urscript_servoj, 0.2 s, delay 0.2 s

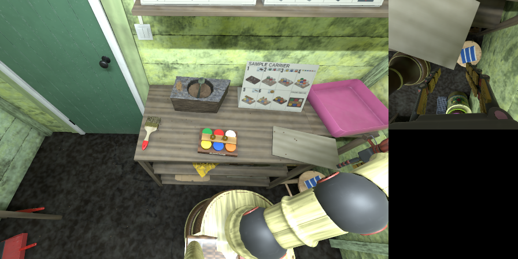R joints 63 38 26 71 1 45 107, 346 -610 868, 1 0 -100, 16 -99 0, 71. Torso joints 244. Base. Head 2 60. Camera 43 185 1720, 50 2 -86, 3 -100 0
servoj([1.0979, 0.6627, 0.4563, 1.2337, 0.0153, 0.7776, 1.8736])
rq_move(117)
set_torso([0.244])
set_base([0.000, 0.000, 0.0000])
set_head([0.0305, 1.0400])

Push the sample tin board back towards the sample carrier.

servoj([1.1049, 0.6757, 0.4930, 1.2565, 0.0157, 0.7067, 1.8743])
set_base([0.000, 0.000, 0.0001])
